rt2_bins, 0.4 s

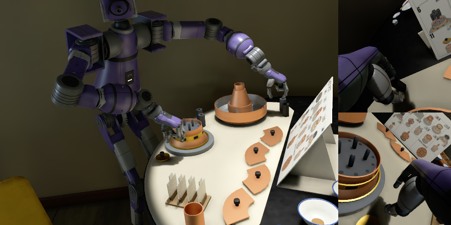R 399 -77 96, 0 0 -100, 80 60 0, 27, tips 15 18 124, 15 76 125, 6 43 74, -10 40 66. L 563 474 123, -1 -1 -100, -88 -47 1, 27, tips 15 -18 124, 15 -76 125, 6 -44 74, -10 -40 66. Base. Camera 1248 -812 712, -70 60 -40, 69 71 -14

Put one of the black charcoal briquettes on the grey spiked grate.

0 128 128 128 128 128 128 184 128 128 128 128 128 128 128 128 128 128 128 128 143 159 110 129 128 137 183 128 128 128 128 128 128 128 128 128 128 128 128 128 128 128
